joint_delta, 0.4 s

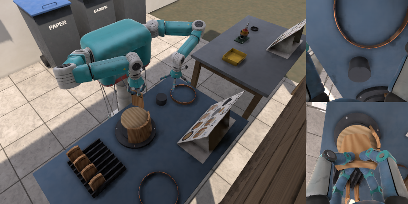R joints 108 59 -81 110 117 -86 94, 392 -152 319, -4 5 -100, 93 -37 -5, 14, tips 0 -14 120, 15 0 121, 0 14 121, -14 0 120. L joints 79 64 -83 128 -96 77 116, 354 217 125, 1 0 -100, 82 57 1, 126, tips 0 105 99, 104 0 100, 0 -104 100, -104 0 100. Torso joints 440. Base. Camera 972 -570 1067, -48 44 -76, 67 74 1

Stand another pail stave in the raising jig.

R501357441450445596745486t500517489i473500481m500475482r524500483 L501500500500501500500500t500500500i501500499m500498498r498500498 B500500500
